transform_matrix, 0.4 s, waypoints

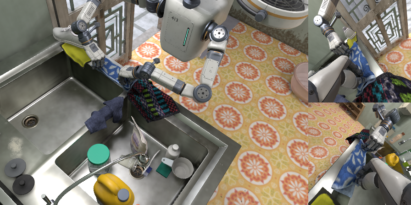R 356 -290 266, 1 -1 -100, 1 100 -1, 0, tips 14 41 124, 19 55 126, 4 53 126, -13 47 122, -28 49 109. L 330 -109 260, 0 -11 -99, 2 99 -11, 0, tips 15 -37 125, 21 -51 126, 4 -51 126, -12 -47 122, -28 -49 109. Camera 989 425 1232, -53 -28 -80, -60 79 12
right matrix: -1.000 0.008 0.009 0.356 0.008 1.000 -0.010 -0.290 -0.009 -0.010 -1.000 0.266; gripper: 0.000; thumb: 0.014 0.041 0.124; index: 0.019 0.055 0.126; middle: 0.004 0.053 0.126; ring: -0.013 0.047 0.122; little: -0.028 0.049 0.109
left matrix: -1.000 0.016 0.000 0.330 0.016 0.994 -0.109 -0.109 -0.002 -0.109 -0.994 0.260; gripper: 0.000; thumb: 0.015 -0.037 0.125; index: 0.021 -0.051 0.126; middle: 0.004 -0.051 0.126; ring: -0.012 -0.047 0.122; little: -0.028 -0.049 0.109

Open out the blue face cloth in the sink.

right matrix: -1.000 0.008 0.009 0.354 0.009 1.000 0.005 -0.303 -0.009 0.005 -1.000 0.268; thumb: 0.019 0.074 0.108; index: 0.019 0.036 0.118; middle: 0.005 0.041 0.121; little: -0.028 0.050 0.109
left matrix: -1.000 0.017 0.005 0.335 0.017 0.995 -0.100 -0.121 -0.007 -0.100 -0.995 0.267; thumb: 0.019 -0.071 0.108; index: 0.019 -0.031 0.117; middle: 0.005 -0.042 0.121
